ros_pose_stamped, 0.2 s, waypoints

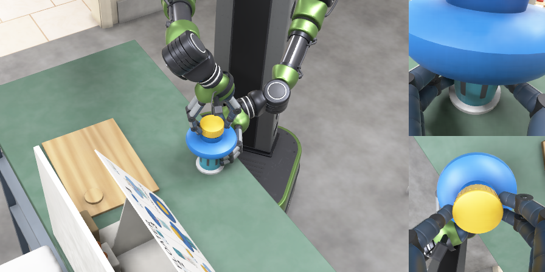R 615 84 1042, 0 -1 -100, 49 -87 1, 52, tips 0 -35 146, 12 34 147, -12 35 147. L 607 84 934, 96 -17 -23, -17 -99 0, 49, tips 0 34 145, 12 -33 146, -12 -32 146. Base. Camera 1685 398 2145, -67 -21 -72, -32 95 3
right_pose: {position: {x: 0.6149, y: 0.0844, z: 1.0422}, orientation: {x: 0.968, y: 0.251, z: 0.001, w: 0.006}}
right_gripper: {position: 0.0519}
right_thumb: {thumb_x: 0.0000, thumb_y: -0.0348, thumb_z: 0.1456}
right_index: {index_x: 0.0115, index_y: 0.0338, index_z: 0.1466}
right_middle: {middle_x: -0.0115, middle_y: 0.0346, middle_z: 0.1466}
left_pose: {position: {x: 0.6072, y: 0.0845, z: 0.9344}, orientation: {x: 0.781, y: -0.067, z: 0.618, w: 0.053}}
left_gripper: {position: 0.0490}
left_thumb: {thumb_x: 0.0000, thumb_y: 0.0337, thumb_z: 0.1450}
left_index: {index_x: 0.0115, index_y: -0.0325, index_z: 0.1460}
left_middle: {middle_x: -0.0115, middle_y: -0.0323, middle_z: 0.1460}
base: {forward: 0.0000, left: 0.0000, turn_left: 0.000}

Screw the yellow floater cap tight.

right_pose: {position: {x: 0.6160, y: 0.0842, z: 1.0415}, orientation: {x: 0.998, y: -0.055, z: -0.002, w: 0.001}}
right_gripper: {position: 0.0355}
right_thumb: {thumb_x: 0.0000, thumb_y: -0.0231, thumb_z: 0.1428}
right_index: {index_x: 0.0115, index_y: 0.0261, index_z: 0.1447}
right_middle: {middle_x: -0.0115, middle_y: 0.0266, middle_z: 0.1452}
left_pose: {position: {x: 0.6067, y: 0.0850, z: 0.9285}, orientation: {x: 0.784, y: -0.067, z: 0.614, w: 0.053}}
left_gripper: {position: 0.0343}
left_thumb: {thumb_x: 0.0000, thumb_y: 0.0118, thumb_z: 0.1400}
left_index: {index_x: 0.0115, index_y: -0.0154, index_z: 0.1420}
left_middle: {middle_x: -0.0115, middle_y: -0.0152, middle_z: 0.1420}
base: {forward: 0.0001, left: 0.0001, turn_left: 0.000}
